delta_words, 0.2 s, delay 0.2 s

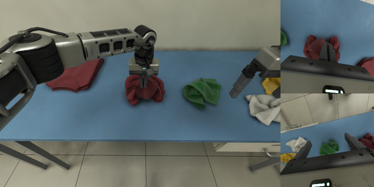R 315 254 231, 0 100 0, -100 0 0, 110. L 13 390 404, 0 100 0, -100 0 2, 5. Base. Head 0 48. Camera 1353, 0 74 67, 100 0 0

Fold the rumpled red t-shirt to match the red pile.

R up 3 L up 3 tipaway 0 close 2 B500500500 E500500
